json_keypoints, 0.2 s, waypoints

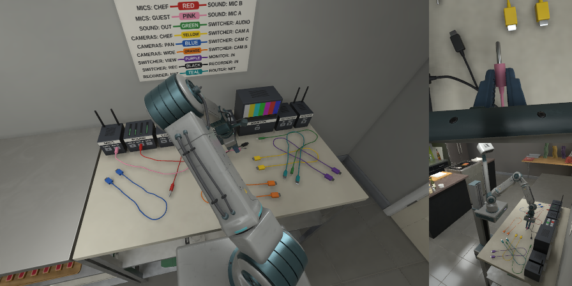R 543 -80 69, -3 -43 -90, -100 6 1, 14. Base. Camera 1 134 737, 66 -13 -74, -20 -98 0
{"arm": {"points": [546.8, -28.8, 177.6, 559.8, -81.1, 69.1, 526.3, -79.2, 69.3]}, "base": [0.0, 0.0, 0.000]}

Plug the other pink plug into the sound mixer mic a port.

{"arm": {"points": [542.8, -17.1, 181.4, 561.5, -65.9, 73.0, 541.9, -69.7, 73.1]}}
